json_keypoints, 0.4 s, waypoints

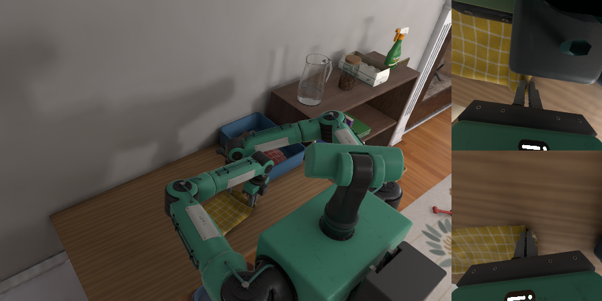R 600 -153 25, -3 9 -100, 19 -98 -10, 2. L 491 -179 27, 0 9 -100, 19 -98 -9, 8. Base. Camera -176 545 1158, 57 -49 -66, -62 -78 4
{"right": {"points": [603.0, -164.4, 144.0, 597.6, -142.5, 25.6, 601.8, -163.8, 23.5]}, "left": {"points": [490.7, -189.7, 146.6, 493.7, -192.9, 25.8, 488.4, -165.1, 28.3]}, "base": [0.0, 0.0, 0.000]}

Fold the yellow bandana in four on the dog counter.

{"right": {"points": [602.9, -164.0, 168.2, 595.6, -135.2, 51.4, 600.1, -157.4, 47.9]}, "left": {"points": [487.4, -191.0, 170.5, 492.0, -185.2, 50.0, 487.1, -159.6, 54.0]}, "base": [0.0, 0.1, 0.000]}
